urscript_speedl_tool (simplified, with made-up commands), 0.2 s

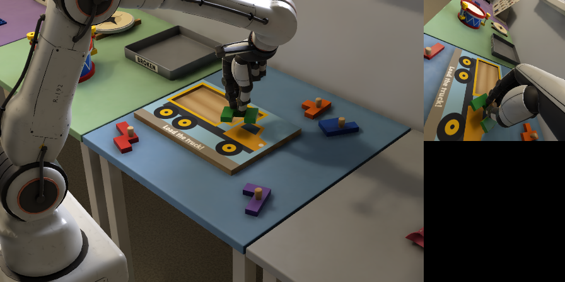R 48 782 1310, 0 100 -1, -35 1 94, 4, tips 22 52 176, 34 76 178, 8 81 178, -14 60 80, -31 60 73. Base. Camera 870, -1 56 83, 100 2 0

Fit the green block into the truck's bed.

speedl(in_tool([0.055, 0.159, -0.002, 0.00, -0.01, -0.70]), a=5)
rq_move(255)
set_thumb([0.000, 0.000, 0.000])
set_index([0.000, 0.000, 0.000])
set_middle([0.001, -0.001, -0.008])
set_ring([0.001, 0.006, -0.006])
set_little([0.000, 0.000, 0.000])
set_base([0.000, 0.000, 0.00])
